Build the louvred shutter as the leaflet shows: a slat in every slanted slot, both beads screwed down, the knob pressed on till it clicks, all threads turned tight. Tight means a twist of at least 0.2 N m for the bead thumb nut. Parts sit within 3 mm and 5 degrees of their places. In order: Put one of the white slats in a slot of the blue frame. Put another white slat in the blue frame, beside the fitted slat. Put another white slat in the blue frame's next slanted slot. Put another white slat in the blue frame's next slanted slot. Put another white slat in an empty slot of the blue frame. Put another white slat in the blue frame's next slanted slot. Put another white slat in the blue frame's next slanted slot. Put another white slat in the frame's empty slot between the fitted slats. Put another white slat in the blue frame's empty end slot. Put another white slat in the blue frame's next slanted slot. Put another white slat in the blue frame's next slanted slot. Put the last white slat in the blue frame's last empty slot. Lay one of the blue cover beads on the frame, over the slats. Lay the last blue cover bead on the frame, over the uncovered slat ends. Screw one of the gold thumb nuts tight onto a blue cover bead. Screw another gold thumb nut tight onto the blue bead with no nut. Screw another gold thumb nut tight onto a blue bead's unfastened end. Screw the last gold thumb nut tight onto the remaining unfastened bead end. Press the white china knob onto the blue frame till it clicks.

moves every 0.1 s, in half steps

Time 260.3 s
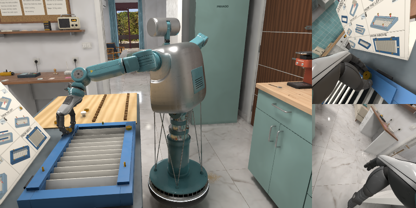C520 R536642732506600496416508553096t515488623i521606624m504606625e596534734 L409603458500600501524499597024t515473624i521434626m504434626e486542499

L500500500498436500500t500496500i500506500m500506500
L500500500500486500500t500501500i500502500m500506500
L500502500500534500500t500499499i500503499m500501499
L502502500500574498500t501491498i499507498m500502498
L500500502502596498500t501483496i499511497m500503498e570508497
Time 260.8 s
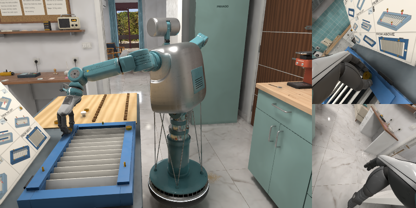C520 R536642732506600496416508553096t515488623i521606624m504606625e596534734 L409603458501600500525500597020t515473624i521437626m504439625e486541499

L500500502502598500500i499512496m500504498
L500500500502590502500t501485495i499514495m500505498
L500500500500584502500t502483495i499516495m501506498
L500500500500582500500
L500500500500580500500
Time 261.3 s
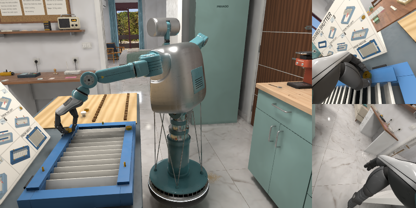C520 R536642732506600496416508553096t515488623i521606624m504606625e596534734 L409603458500600500588500548017t515470624i520436626m504440625e496548499

L500500502500584500500i500516494
L502500502500590500500
L502500500500588500500t501490497i500509497m500503499
L502500500498576500500t500499500i499501500m500501500
L502500502498546500500t500501500i499499500m500499500
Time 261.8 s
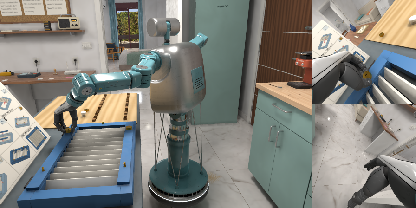C520 R536642732506600496416508553096t515488623i521606624m504606625e596534734 L409603458499600500597501475018t515471624i521436626m504440625e482559499

L502500502498504498500t500502500i499498500m500498500
L502500500498464498500t500502500i500498500m500498500
L502500498498430498500t501502500i500498500m500497500
L502500498500412500500t501506500i500493500m500491500
L500500500500410502500t500504500m500491499
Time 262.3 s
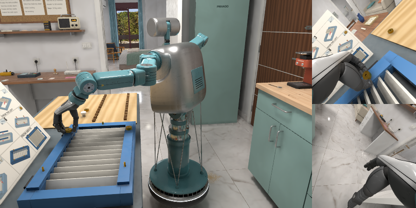C520 R536642732506600496416508553096t515488623i521606624m504606625e596534734 L409604458501600500599499511026t515475624i520432626m504435625e491555498

L500498502500416502500t500502500i501496499m500493500
L500498502500420502500i501500499m500498500
L500500502500420502500e491440506
L498500502500418502500m500501500e479472502
L498500500500412502500t500495500i500504500m500504500
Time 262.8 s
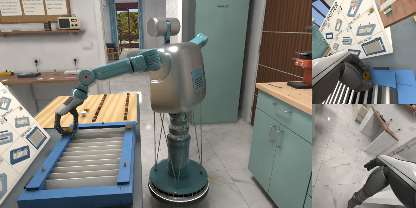C520 R536642732506600496416508553096t515488623i521606624m504606625e596534735 L409603459501600500565499576033t515477624i521429625m504429625e493541499

L498500498500400500500m500504500
L498500500500402500500i500504500m500504500
L500500502498418500500t500496500i500504500m500504500
L500500500498456500500t500501500i500504500m500504500
L500500500500506500500t500501500i500504500m500504500
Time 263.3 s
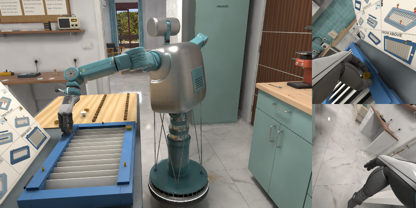C520 R536642732507600496416508553096t515488623i521606624m504606625e596534735 L409603458500600500499500600023t515473625i521435625m504435625e479539500

L500500500500550500500i500504500m500504500e544502496
L502500500502584500500i500499500m500504500
L502500500502598500500i500499500m500504500
L500500502500594500500m500505500
L498500502500586500500t500496499i500504499m500500499
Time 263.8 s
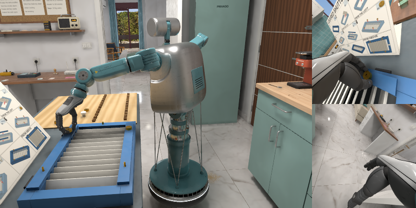C520 R536642732506600496416508553096t515488623i521606624m504606625e596534734 L409603458501600500563500578022t515474624i521434626m504440625e493541500

L498500502502584500500t501488498i499509498m500502499
L500500502502582502500t502482495i499514496m500504498
L500500502500582502500t502481495i499514496m500506498
L500500500498590500500t502481494i499515495m501507497e460582494
L500500500500594498500t501485496i499512497m501505498
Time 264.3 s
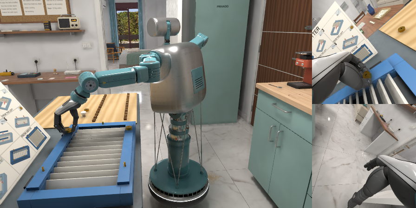C520 R536642732506600496416508553096t515488623i521606624m504606625e596534734 L409603458500600500599500513017t515470624i521435626m504441625e492556498

L500500502500584500500t500494499i500505499m500502500
L500500502498564500500t500501500i500499500m500499500
L502500502498526500500t500501500i500498500m500498500
L502500500498484498500t500501500i500498500m500497500
L502500498498446498500t500501500i500497500m500497500
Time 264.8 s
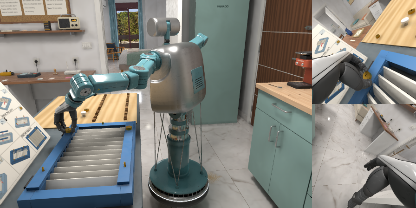C520 R536642732507600496416508553096t515488623i521606624m504606625e596534735 L409603458500600500597500475022t515473624i521433626m504438625e481559499

L502500500498420498500t501505500i500495500m500494500
L502500500500410500500i500496500m500492500
L500500500500414502500t500503500
L500500500500418502500
L500500502500418502500
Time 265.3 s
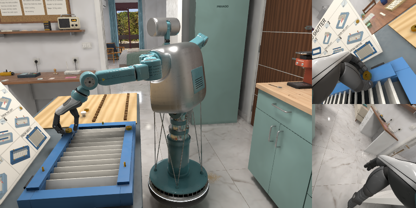C520 R536642732506600496416508553096t515488623i521606624m504606625e596534735 L409603458501600500588499547033t515477624i521429626m504430625e496549499

L500500502500418502500e487468502
L498500502500414502500t500496500i500505500m500503500
L498498500502402502500t500493500i500507500m500505500
L500500498500396500500e431496501
L498500500498410500500t500495500i500507500m500505500
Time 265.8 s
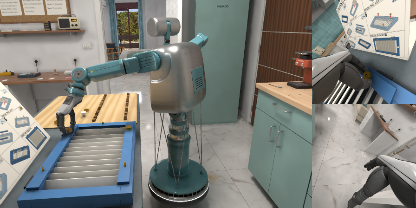C520 R536642732506600496416508553096t515488623i521606624m504606625e596534735 L409603458500600500524500597023t515472625i521434626m504433625e486543499

L500500500498436500500t500500499i500502499m500505500
L500500500500486500500t501500500m500505500
L500500500500534500500m500505500
L502500500502574500500t501499500i500502500m501500500
L502500500502596500500t500491498i500507499m501501499
